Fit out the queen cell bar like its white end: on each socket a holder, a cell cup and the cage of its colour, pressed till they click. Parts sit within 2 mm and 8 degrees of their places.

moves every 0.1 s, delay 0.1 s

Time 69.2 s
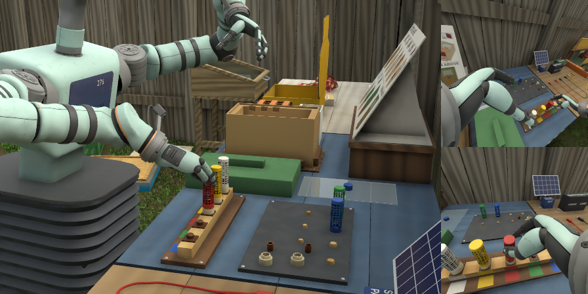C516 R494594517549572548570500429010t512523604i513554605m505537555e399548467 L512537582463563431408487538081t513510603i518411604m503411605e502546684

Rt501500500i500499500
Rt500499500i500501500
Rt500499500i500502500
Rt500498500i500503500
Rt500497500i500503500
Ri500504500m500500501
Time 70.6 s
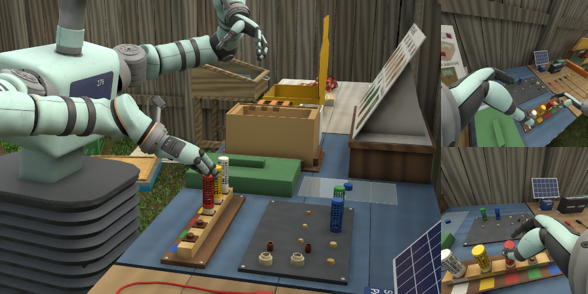C516 R494588518549572548570500429017t513519604i513561606m505536562e398545468 L512537582463563431408487538081t513510603i518411604m503411605e502546684

hold
Rt500505500i500494500
Rt500511500i500489500
Rt500502500i500497500
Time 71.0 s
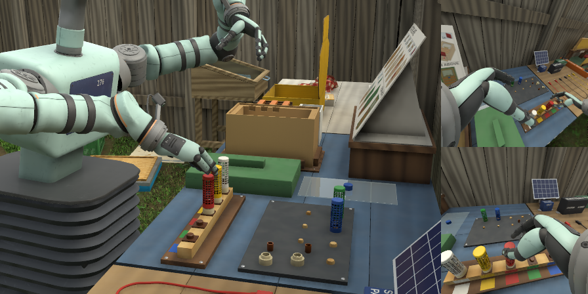C516 R494588518549572548570500429010t513523604i513556606m505537562e398545468 L512537582463563431408487538081t513510603i518411604m503411605e502546684

Rt500501500i500497500
Rt500503500i500496500
Rt500504500
Rt500505500
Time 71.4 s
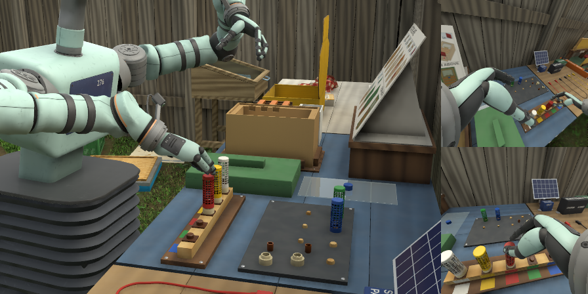C516 R494588518549572548570500429004t513527605i513551606m505537562e398545468 L512537582463563431408487538081t513510603i518411604m503411605e502546684

Rt500502500i501496499
R499501501t500502500i500499500
R499505501e502501499
R499507500i500501500e503503500
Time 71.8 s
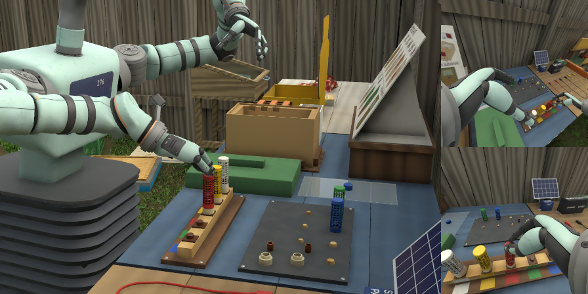C516 R494589518549572548570499429001t513529605i514548606m505537562e398545468 L512537582463563431408487538081t513510603i518411604m503411605e502546684

R499510500e504505500
R499511501i499502500
hold
R500508501
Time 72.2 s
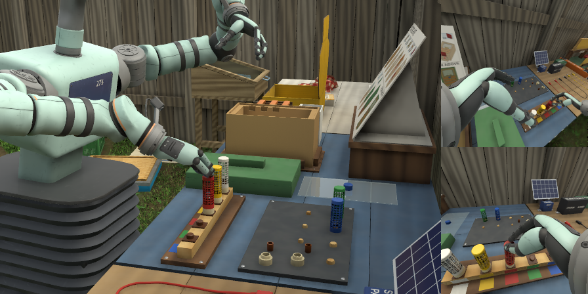C516 R494590517551572548570498429001t514529605i515548605m505537562e398546468 L512537582463563431408487538081t513510603i518411604m503411605e502546684

R500504501501500502500
R500501501t499494499i497509500
R500497501t498487500i496516500
R499495501t499486499i496518500
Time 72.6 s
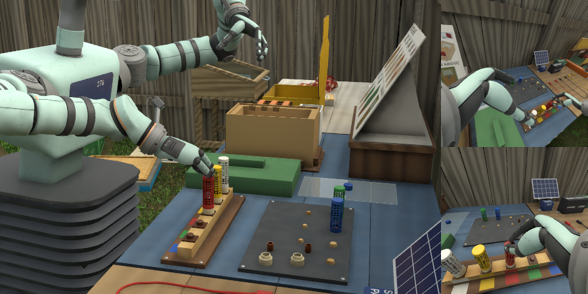C516 R494590518549572549570500429008t512524604i513553605m505537562e398545468 L512537582463563431408487538081t513510603i518411604m503411605e502546684

Rt500493500i498511500
R498500501t501499500i501500500
R498506501i501496500
R499510501
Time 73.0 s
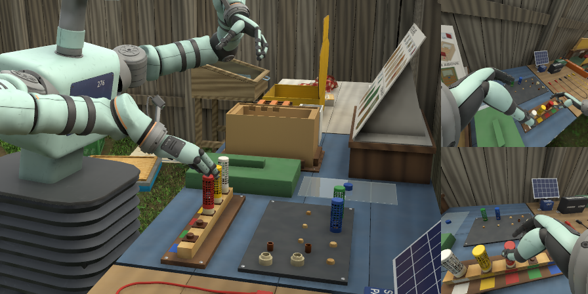C516 R494590518549572549570500429019t512518604i512562605m505537562e398546468 L512537582463563431408487538081t513510603i518411604m503411605e502546684

R500509500
R500505500
R499501501
hold
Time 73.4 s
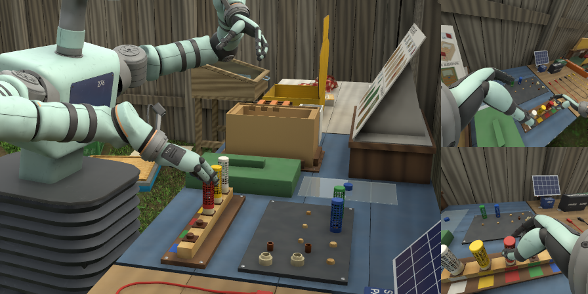C516 R494593518549572549570500429018t513518604i512561605m505537562e399548467 L512537582463563431408487538081t513510603i518411604m503411605e502546684

hold
Rt500504500i500496500
hold
Rt500504500i500496500
Rt500504500i500496500
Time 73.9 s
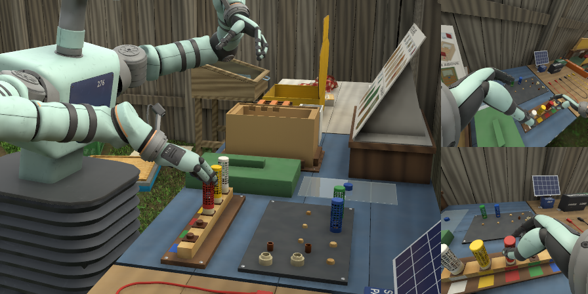C516 R494593518549572549570500429013t513521604i513558605m505537562e399548467 L512537582463563431408487538081t513510603i518411604m503411605e502546684

Rt500504500i500496500
Rt500499500i500496500
Rt500501500i500499500
Rm500500499
Rt500503499i500498499m500500498
R499497500
R499496500
hold
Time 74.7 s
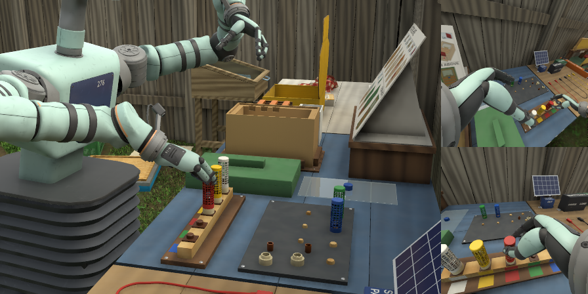C516 R494593517549572549570500429011t512523604i512556605m505537560e399547467 L512537582463563431408487538081t513510603i518411604m503411605e502546684

Rt501503500
R499498501
hold
Rt500501500i500499500
Rt500500499i500499500
Rt500499500i500501500
Rt500498500i500502500
Rt500497500i500503500
Rt500497500
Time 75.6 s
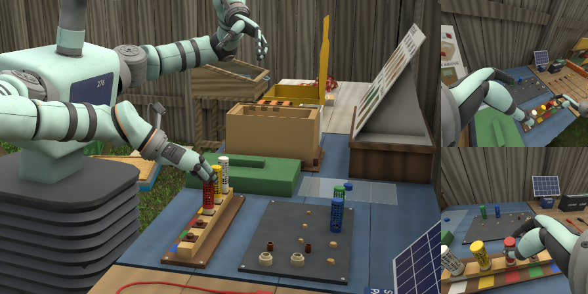C516 R494593518549572549570500429014t512521604i513558605m505537560e399547467 L512537582463563431408487538081t513510603i518411604m503411605e502546684

Ri500502500m500500501
Rt501499500
R499494500t501497500i500503500m500500502
R499486500
R503483492500501500500
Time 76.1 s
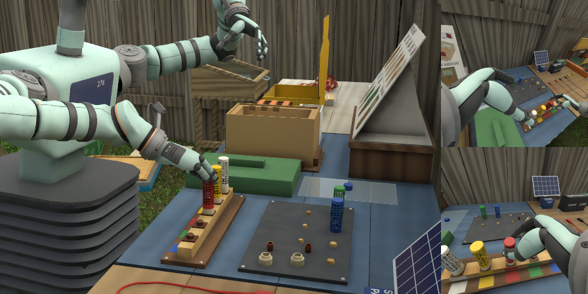C516 R494591517549572549570500429018t513518604i513561605m505537562e398546467 L512537582463563431408487538081t513510603i518411604m503411605e502546684

R511485477500504501500i500501500
R517494465499506501500
R520508460499506501500
R521518459499507501500
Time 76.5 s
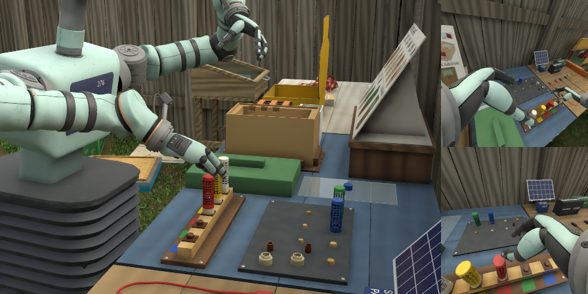C516 R500588506551573545566500425021t513516604i513562605m505537562e398545468 L512537582463563431408487538081t513510603i518411604m503411605e502546684

R520522459498507501500
R519525460498507501500e516512501
R519526461498507501500
R518525465499506501500
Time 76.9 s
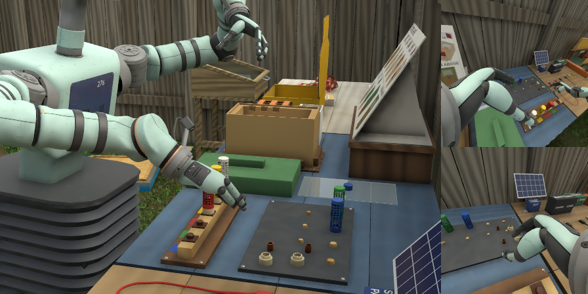C516 R509598487554575539558500419021t513516604i513562605m505537562e403550468 L512537582463563431408487538081t513510603i518411604m503411605e502546684

R515524469499506501500
R511520477
R506514486499502500500
R502508493499502500500
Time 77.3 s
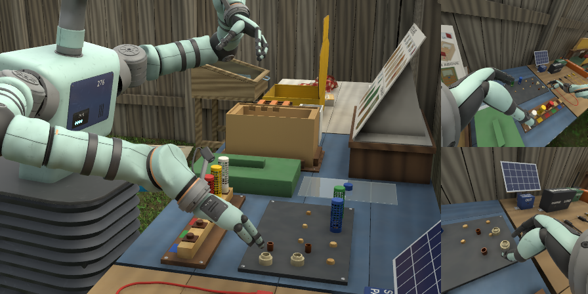C516 R515608475555576535553501415021t513516604i513562605m505537562e408555468 L512537581463563431408487538081t513510603i518411604m503411605e502546684

hold
hold
hold
R505506504
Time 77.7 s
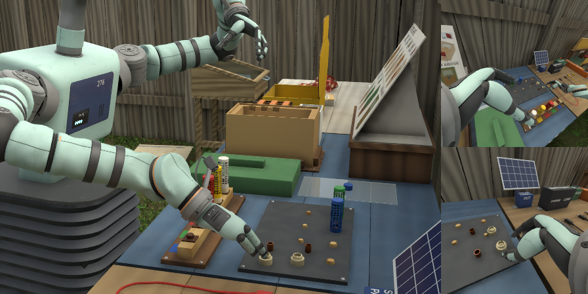C516 R516610474555576534552500414021t513516604i513562605m505537562e408556468 L512537582463563431408487538081t513510603i518411604m503411605e502546684

R510513507
R510512507
R506508505
R502503503
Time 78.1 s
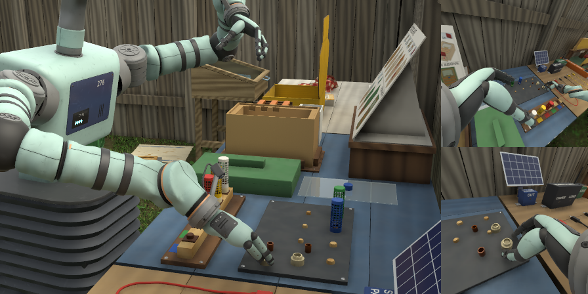C516 R520615476555576534552500415021t513516604i513562605m505537562e413561470 L512537582463563431408487538081t513510603i518411604m503411605e502546684

hold
R499498501
Rt500503500i500497500
Rt500505500i500495500
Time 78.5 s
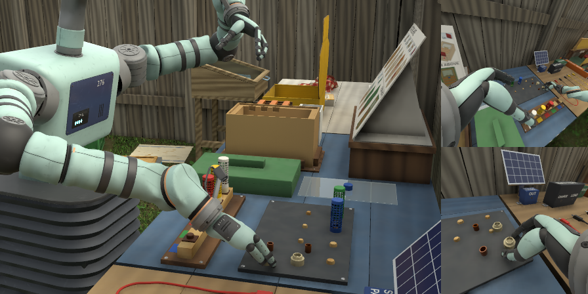C516 R520616476555576534552500414020t513517604i513562605m505537562e413561470 L512537582463563431408487538081t513510603i518411604m503411605e502546684

Ri500495500
Rt499504500i500495500
Rt499504500i500495500
Rt500504500i500495500
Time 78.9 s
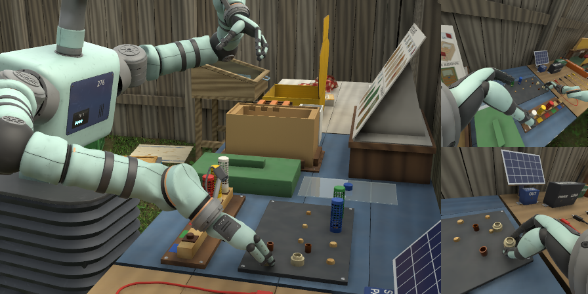C516 R520616476555576533552500414012t513522605i513556606m505537562e413561470 L512537582463563431408487538081t513510603i518411604m503411605e502546684

Rt500501500i500498500
Rt500504499i501495499m500500499
R499497501t500506498i501493498m500500497
R499491501t500508498i501491498
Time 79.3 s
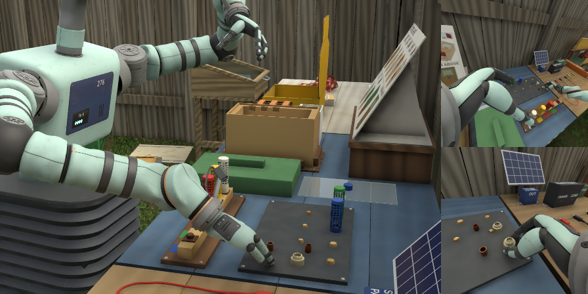C516 R520615476555576533552500414011t513522604i513555606m505537561e413561470 L512537582463563431408487538081t513510603i518411604m503411605e502546684

R496484504500499500500t500506499i500494499m500500497
R485481513500498500500t500505499i500495499m500500497
R473480523500498500500t501505499e481484495
R466484529500497500500e477485495
